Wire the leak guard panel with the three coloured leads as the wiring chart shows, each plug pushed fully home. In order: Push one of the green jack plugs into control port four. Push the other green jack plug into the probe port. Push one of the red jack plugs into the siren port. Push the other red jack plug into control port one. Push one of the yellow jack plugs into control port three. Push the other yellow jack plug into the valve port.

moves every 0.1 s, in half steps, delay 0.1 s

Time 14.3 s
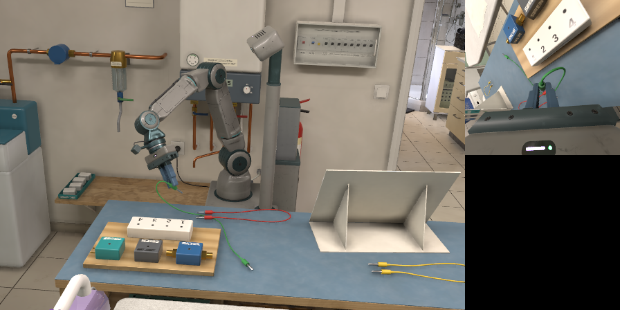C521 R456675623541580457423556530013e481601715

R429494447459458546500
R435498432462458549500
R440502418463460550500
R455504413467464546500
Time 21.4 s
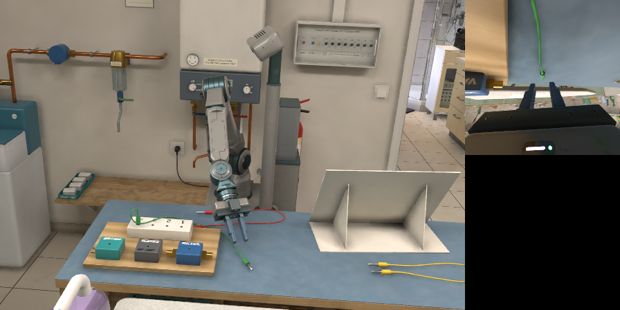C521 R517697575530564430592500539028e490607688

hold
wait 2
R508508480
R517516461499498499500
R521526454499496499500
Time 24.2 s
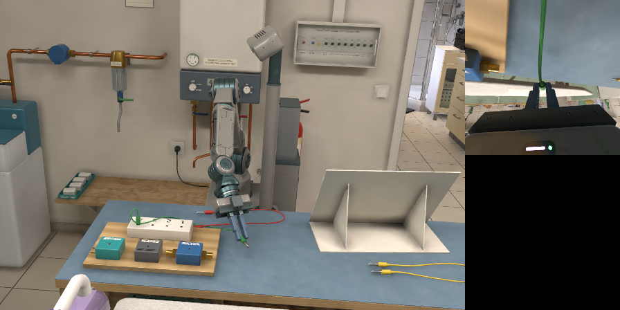C521 R516686571531570435588505547013e503604689

R439436561528476535500
R431446567531472537500
R424456571531470540500
R423466573531468540500
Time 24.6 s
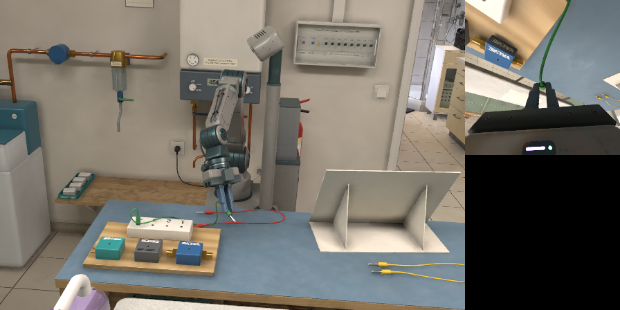C521 R502672585520588456575515565013e505601696

R420476576532466539500
R416486574531466537500
R411492573529464539500
R408496570529464539500
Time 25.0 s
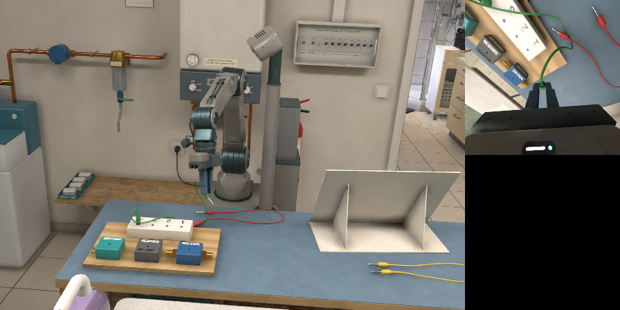C521 R484667601500598479551518584013e505600699

R405500565528462537500
R403504559525462538500
R399504551522460538500
R395502538521460536500
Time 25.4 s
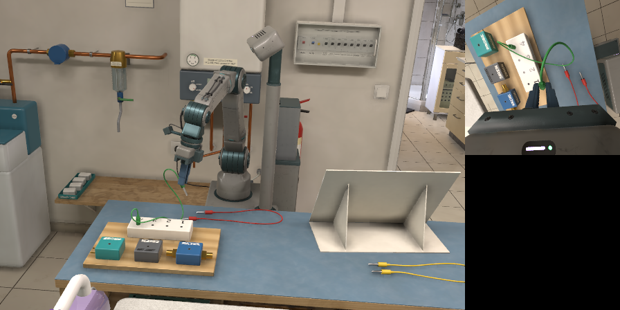C521 R463667614475597494522512597013e503599702

R391498516516460535500
R392492489511460535500
R403484460507464534500
R416478434502468530500
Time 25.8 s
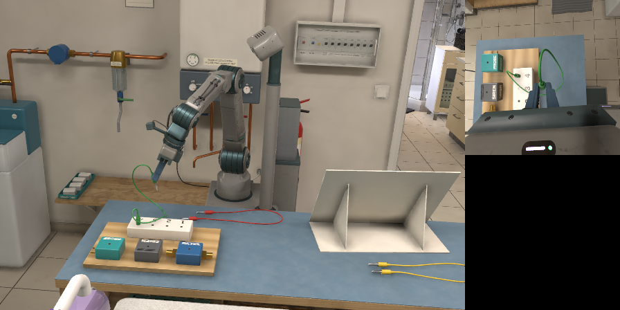C521 R439665616452588493491503600013e501601699

R431478415499474524500
R445480404498480520500e484532430
R458488396499484516500
R469496393499490510500
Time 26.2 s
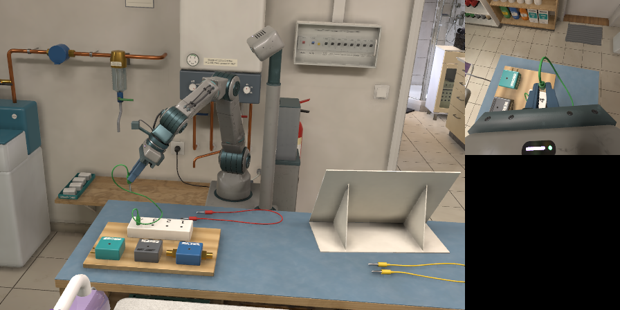C521 R425660598440579484475500597013e497607684

R475508393
R480522396
R486544404
R492564415
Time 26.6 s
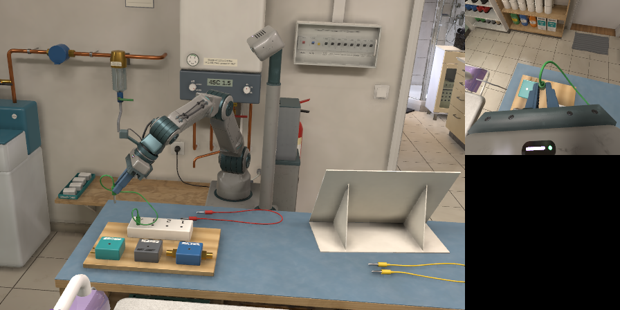C521 R421662575439577483473500596013e490624664

R497572436
R499570463
R501554484
R500534494
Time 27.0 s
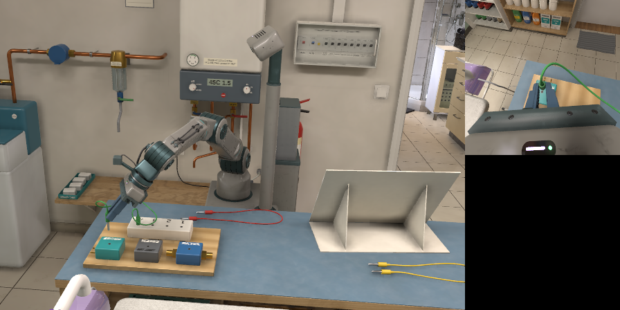C521 R420677564438577482472500596013e488634656

R501518499
hold
hold
hold
